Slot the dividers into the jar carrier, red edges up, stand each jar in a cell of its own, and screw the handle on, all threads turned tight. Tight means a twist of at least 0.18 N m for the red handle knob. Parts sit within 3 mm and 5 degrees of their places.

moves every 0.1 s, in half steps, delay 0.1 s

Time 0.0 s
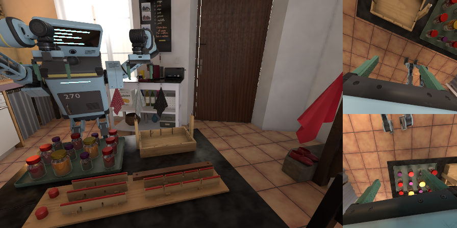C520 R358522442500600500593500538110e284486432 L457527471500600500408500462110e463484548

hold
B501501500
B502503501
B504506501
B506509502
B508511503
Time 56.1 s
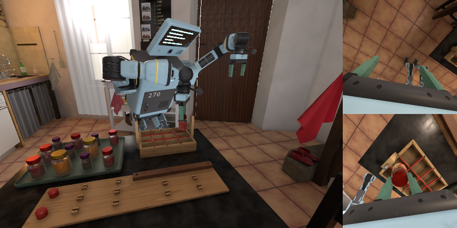C520 R514571436500600500469500405039e439510422 L606527504500600501417500445110e597484580

hold
hold
hold
R498514501
R497532502
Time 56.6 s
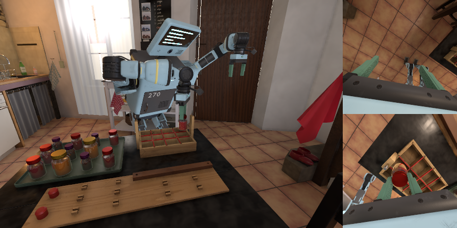C520 R514570435500600500469500405039e439510422 L606527504500600500417500445110e597484580

R496548501
R498554501
R500550500e505522497
R500540500e503516498
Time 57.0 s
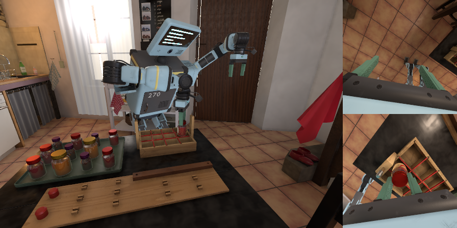C520 R514580436500600500469500405039e439515421 L606527503500600500417500445110e597484580

R500528500e502508499
R498520501
R500510500
hold
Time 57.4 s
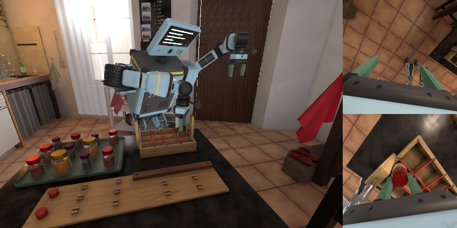C520 R514587436500600500469500405039e440517420 L606526503500600500417500445110e597484580

R500504500500498500500
hold
hold
R500500500
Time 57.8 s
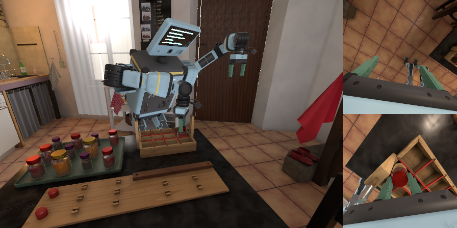C520 R514587436500600500470500405039e440517420 L606527504500600500417500445110e597484580

hold
hold
hold
R500498500
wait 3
R500498500500500500510
R500500500500500500508
hold
hold
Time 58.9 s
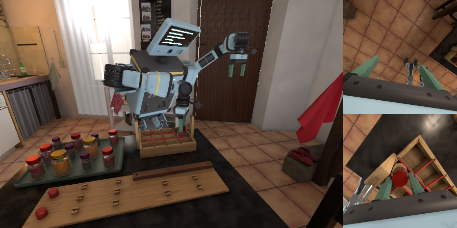C520 R514587436500600500470500405047e440517420 L606527504500600500417500445110e597484580

hold
R498488501
R494470502
R466462504501502502500
R428466511501506504509
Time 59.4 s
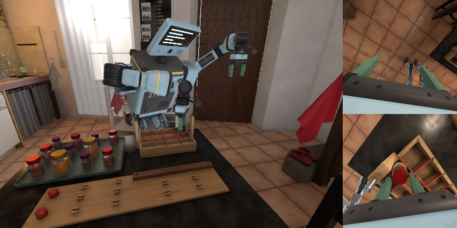C520 R513584436500600500470500405047e439516420 L606527503500600500417500445110e597484580

R400478518502506506500
R389492519503506508500
R383500520504506509500e402498502
R383502520506506508500e398496510
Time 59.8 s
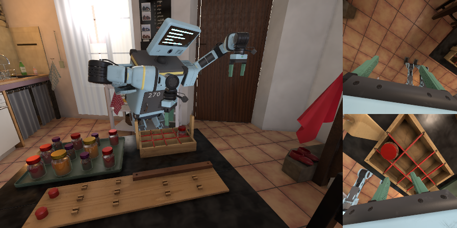C520 R493579439496600501466500406056e422513419 L606527504500600500417500445110e597484580

R382502519506506508500
R379502515504508509500
R380500505504506509500
R382500494503506508500
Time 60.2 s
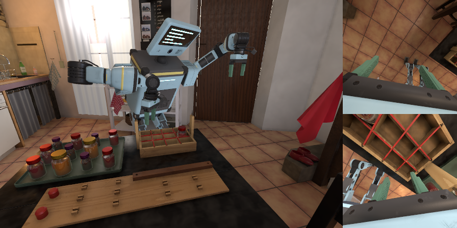C520 R467579443491599504461500408056e398514423 L606527504500600500417500445110e597484580

R383502482503506508500
R383504469506506508500
R389502455506506508500
R396502445504506509500
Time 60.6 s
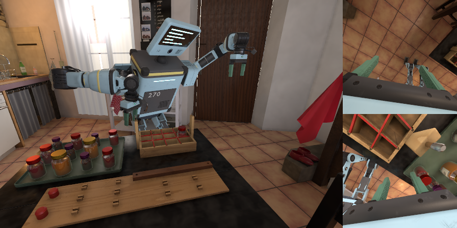C520 R442579439486599507457500410056e373522434 L606527504500600500417500445110e597484580

R419510454503504508500
R451520471
R475520485501502504500
hold
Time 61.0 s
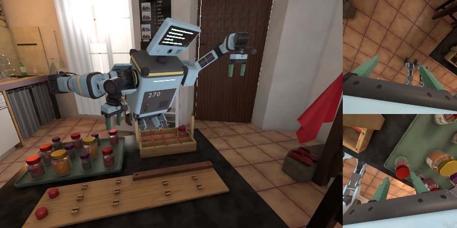C520 R426582429483598510454501411056e361528445 L606527504500600500417500445110e597484580

R498502497
hold
hold
R502506499
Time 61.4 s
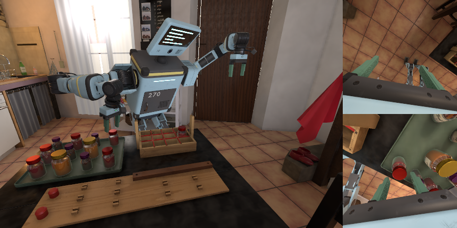C520 R424583428481598510454500411056e361528445 L606527504500600500417500445110e597484580

R502516496
R501522494
R501522497499500498460
R500516500499500498460
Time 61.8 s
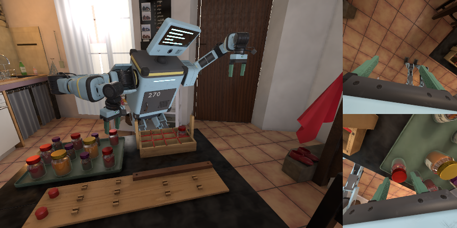C520 R425586428481598510454500411056e361528444 L606527504500600500417500445110e597484580

R498508501500500500460
R500504500500500500490
R500504500500500500490
R501490502500500500490
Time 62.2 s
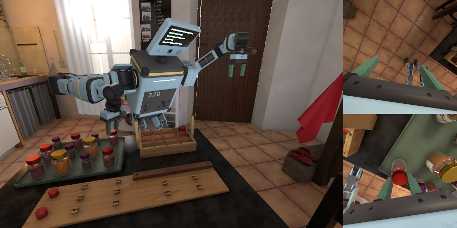C520 R425587428482598509454500411039e361529444 L606527504500600500417500445110e597484580

R502468503
R516446516500488500500
R534434535502468499500e521472481 Le500502500
R556446556500448500500
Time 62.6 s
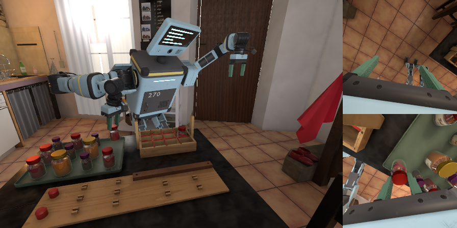C520 R427580430481598508460500408039e362528444 L606527503500600501417500445110e597484580

R573468571500434500500
R589484569500426500500
R602490553502424499500
R607492521502420499500e623450442
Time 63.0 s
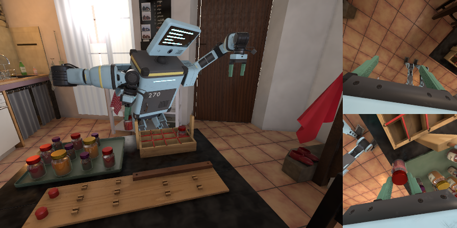C520 R443573444479598497509499400039e376518433 L606526504500600501417500445110e597484580

R602490483502414499500e609466461
R584490442502416499500e563486478
R557492410502424499500e522502492
R533492407500438500500
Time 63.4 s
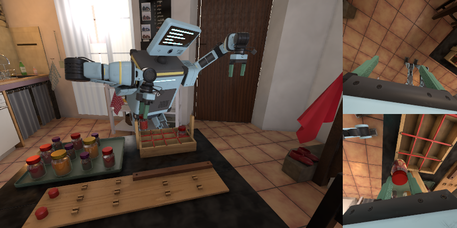C520 R463571438484598487566500425039e398511424 L606527504500600501417500445110e597484580

R520494428499456498500
R510496459499474498500
R503498483
hold
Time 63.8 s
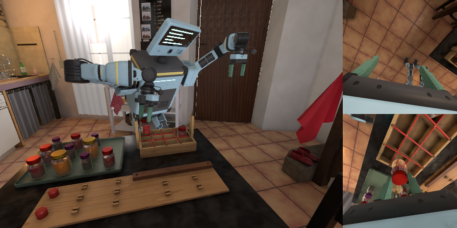C520 R467570425489598483584500447039e397512423 L606527503500600500417500445110e597484580

hold
R501514494
R502530492
R501546494
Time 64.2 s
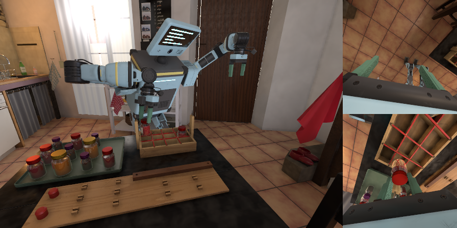C520 R467572424489598483584500446039e397513423 L606527504500600500417500445110e597484580

R501554497
R500552500e507518495
R500540500e508510497
R500528500
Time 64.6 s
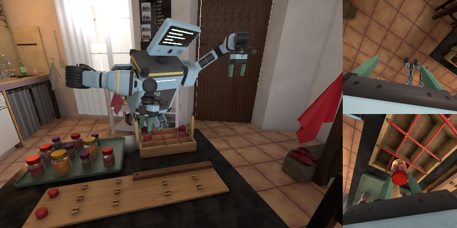C520 R468583424489598483584500446039e398518422 L606527503500600500417500445110e597484580

R500520500
hold
R500506500
hold
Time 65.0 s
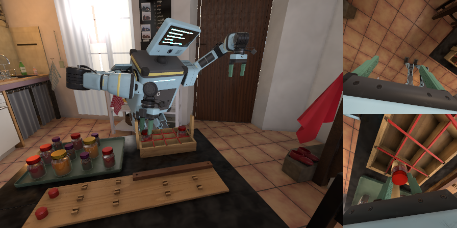C520 R468586424489598482584499446039e399519422 L606527504500600500417500445110e597484580

hold
R500500500500500500500
hold
hold
hold
R500498500
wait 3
R500500500500500500510
R500500500500500500508
